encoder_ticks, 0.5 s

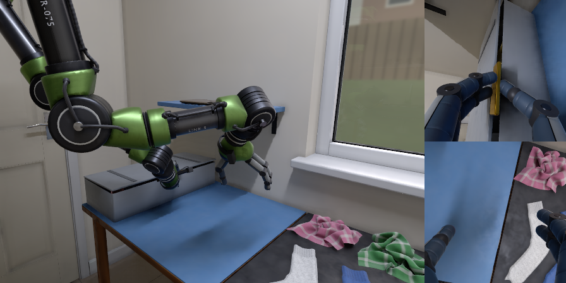R joints 34 3 97 39 -110 39, 491 -380 202, 44 0 -90, 28 -95 14, 109, tips 0 -64 145, 12 63 147, -12 63 146. L joints -48 23 39 -45 -58 120, 557 -12 122, 75 62 -22, -1 -32 -95, 2, tips 0 11 146, 12 -6 146, -12 -10 147. Torso joints 803. Base. Camera -88 -759 467, 74 64 -22, 66 -76 1
2436,2079,3153,2494,797,2493,109,0,-64,145,12,63,147,-12,63,146,1498,2309,2489,1532,1385,3408,2,0,11,146,12,-6,146,-12,-10,147,803,0,0,2048

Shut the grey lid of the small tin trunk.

2435,2079,3153,2494,797,2493,110,0,-64,145,12,63,147,-12,63,146,1499,2354,2383,1502,1408,3452,0,0,1,141,12,-5,145,-12,0,143,803,0,0,2048
